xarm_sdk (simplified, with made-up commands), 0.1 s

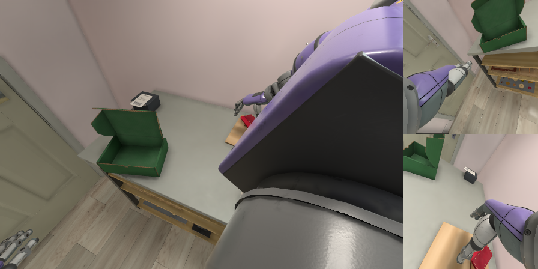R 245 -596 943, 0 0 -100, 100 -2 0, 95, tips 15 -8 124, 21 101 126, 4 102 125, -13 103 122. L 397 179 931, 0 0 -100, -91 42 0, 30, tips 55 -104 74, 26 -143 97, 4 -153 102, -18 -145 97. Base. Head -53 47. Camera 95 -63 1392, 41 -54 -73, -80 -60 0
right.set_servo_cartesian([244.9, -595.8, 943.1, 179.7, 0.2, 88.8])
right.set_gripper_position(838)
right.move_thumb(14.5, -8.2, 124.2)
right.move_index(20.9, 100.6, 125.9)
right.move_middle(4.2, 102.2, 125.2)
right.move_ring(-12.5, 102.7, 121.7)
left.set_servo_cartesian([396.5, 179.1, 931.4, 180.0, -0.1, -114.9])
left.set_gripper_position(263)
left.move_thumb(55.3, -103.6, 74.1)
left.move_index(26.5, -143.4, 96.9)
left.move_middle(4.3, -153.2, 102.1)
left.move_ring(-17.5, -145.0, 97.4)
base.move(0.0, 0.0, 0.0)
head.move(-53.0, 47.2)

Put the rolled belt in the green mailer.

right.set_servo_cartesian([195.3, -613.0, 943.1, 180.0, -0.2, 97.3])
right.set_gripper_position(843)
right.move_thumb(14.6, -8.7, 124.4)
right.move_index(20.9, 102.5, 125.7)
right.move_middle(3.5, 102.4, 125.5)
right.move_ring(-12.5, 103.2, 120.9)
left.set_gripper_position(261)
left.move_thumb(54.9, -104.0, 74.2)
left.move_index(26.4, -142.9, 97.2)
left.move_middle(4.6, -152.3, 103.0)
left.move_ring(-17.4, -144.6, 98.3)
base.move(0.0, 0.3, 0.0)
